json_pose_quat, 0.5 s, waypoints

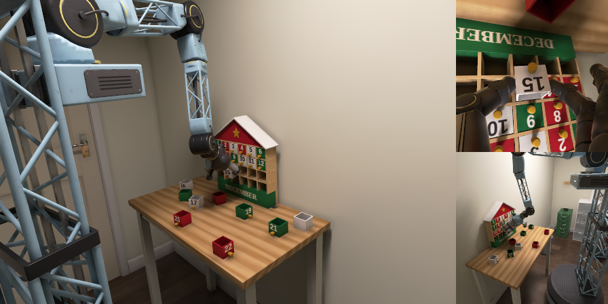R 711 36 152, 75 14 -64, -6 99 15, 46, tips 0 -36 176, 30 95 176, 0 33 178, -30 95 176. Camera -294 -697 562, 78 57 -25, 57 -82 -7
{"arm": {"position": [0.711, 0.036, 0.152], "rotation": [0.415, 0.004, 0.906, 0.081], "gripper": 0.046, "thumb": [0.000, -0.036, 0.176], "index": [0.030, 0.095, 0.176], "middle": [0.000, 0.033, 0.178], "ring": [-0.030, 0.095, 0.176]}}

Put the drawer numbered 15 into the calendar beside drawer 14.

{"arm": {"position": [0.724, 0.037, 0.157], "rotation": [0.370, 0.051, 0.925, 0.072], "gripper": 0.031, "thumb": [0.000, -0.023, 0.173], "middle": [0.000, 0.014, 0.173]}}
